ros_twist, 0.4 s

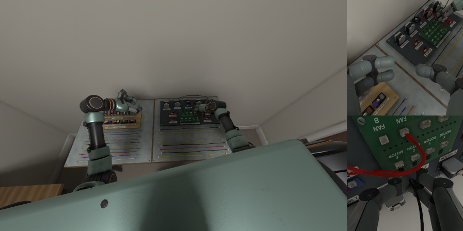R 563 -299 58, 51 25 -82, 25 87 42, 0, tips 0 -1 143, 12 7 147, -12 2 145. L 550 99 268, 37 -65 -67, -87 -50 0, 29, tips 0 23 129, 12 -22 130, -12 -23 130. Base. Camera 116 -14 812, 50 -11 -86, -22 -98 0

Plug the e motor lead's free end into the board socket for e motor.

right_twist: {linear: {x: 0.004, y: 0.003, z: 0.029}, angular: {x: 0.00, y: 0.00, z: 0.00}}
right_gripper: {position: 0.000}
right_thumb: {thumb_x: 0.000, thumb_y: -0.014, thumb_z: 0.009}
right_index: {index_x: 0.000, index_y: 0.010, index_z: 0.007}
right_middle: {middle_x: 0.000, middle_y: 0.011, middle_z: 0.007}
left_twist: {linear: {x: 0.001, y: 0.000, z: -0.001}, angular: {x: 0.00, y: 0.00, z: 0.00}}
left_gripper: {position: 0.029}
left_thumb: {thumb_x: 0.000, thumb_y: 0.000, thumb_z: 0.000}
left_index: {index_x: 0.000, index_y: 0.000, index_z: 0.000}
left_middle: {middle_x: 0.000, middle_y: 0.000, middle_z: 0.000}
cmd_vel: {linear: {x: 0.000, y: 0.000}, angular: {z: 0.000}}
